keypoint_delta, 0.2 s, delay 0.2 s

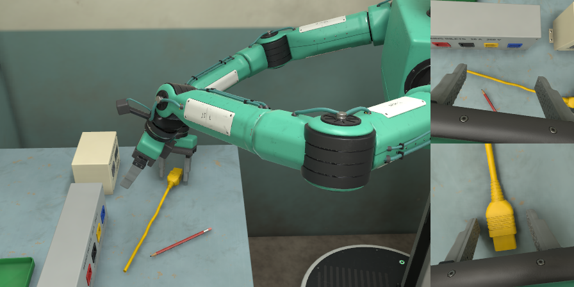R -120 886 1126, -8 95 -29, -96 0 26, 62. L -183 668 871, -52 85 7, 14 0 99, 90. Camera 1709, 0 57 82, 100 0 0

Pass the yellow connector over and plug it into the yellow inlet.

R501499501 L500500500
